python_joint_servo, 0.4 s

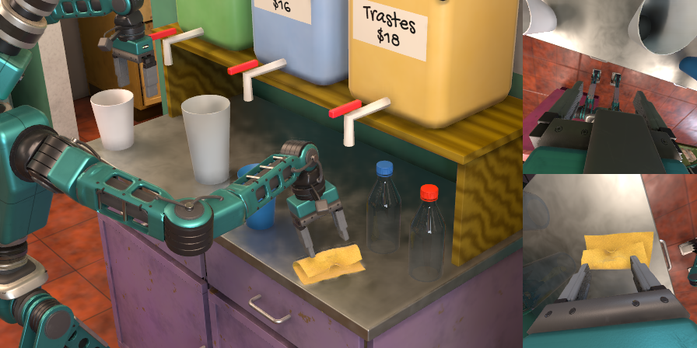R joints 38 76 -32 86 67 -86 -65, 444 -556 859, 17 -18 -97, -91 36 -22, 71. L joints 116 14 -91 82 115 -98 70, 434 12 1072, 0 0 -100, 0 -100 0, 94. Torso joints 128. Camera -725 -1549 1841, 62 63 -47, 69 -72 -5
right.servo_j([0.655, 1.319, -0.559, 1.496, 1.177, -1.508, -1.128])
right.gripper.move(0.071)
left.servo_j([2.031, 0.239, -1.588, 1.437, 2.005, -1.717, 1.226])
left.gripper.move(0.094)
torso.move(0.128)

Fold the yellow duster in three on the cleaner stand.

right.servo_j([0.748, 1.270, -0.609, 1.429, 1.192, -1.599, -1.029])
